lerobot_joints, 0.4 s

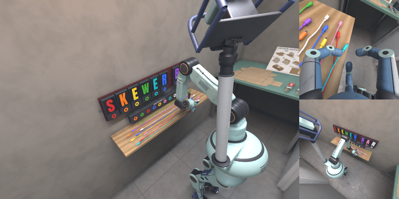R joints 2 47 120 90 -60 94, 373 -235 836, 2 -87 -49, -99 7 -15, 36, tips 0 -26 132, 22 13 133, -22 13 132. Torso joints 271. Base. Camera -243 711 1661, 68 -47 -56, -62 -78 -10
{"j1.pos": 2.3, "j2.pos": 46.9, "j3.pos": 119.9, "j4.pos": 89.7, "j5.pos": -60.1, "j6.pos": 93.9, "grip.pos": 25, "thumb_x.pos": 0.0, "thumb_y.pos": -26.0, "thumb_z.pos": 132.3, "index_x.pos": 22.5, "index_y.pos": 13.1, "index_z.pos": 132.8, "middle_x.pos": -22.1, "middle_y.pos": 12.6, "middle_z.pos": 132.1, "t1.pos": 271.1, "forward.pos": 0.0, "left.pos": 0.0, "turn_left.pos": 0.0}

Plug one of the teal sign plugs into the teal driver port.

{"j1.pos": 5.4, "j2.pos": 49.9, "j3.pos": 116.8, "j4.pos": 88.9, "j5.pos": -59.2, "j6.pos": 94.1, "grip.pos": 25, "thumb_x.pos": 0.0, "thumb_y.pos": -25.9, "thumb_z.pos": 132.3, "index_x.pos": 23.0, "index_y.pos": 13.0, "index_z.pos": 132.6, "middle_x.pos": -21.9, "middle_y.pos": 12.6, "middle_z.pos": 132.1, "t1.pos": 271.1, "forward.pos": -0.1, "left.pos": -0.2, "turn_left.pos": 0.0}
